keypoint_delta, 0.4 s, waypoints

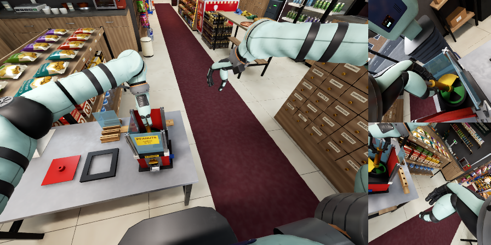R 121 289 437, 0 100 0, -67 0 74, 29, tips 12 18 105, 18 60 106, 3 60 105. L -141 394 348, -5 99 12, -42 -13 90, 13, tips 13 -24 104, 17 -51 106, 4 -49 105. Base. Head -12 45. Camera 672, 1 75 66, 100 -1 0

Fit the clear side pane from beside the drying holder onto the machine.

R500500500503500497497500504t500500500i500501500m500500500 L502500501495501496495500506t500501500i500499500m500499500 B500500500 E501500
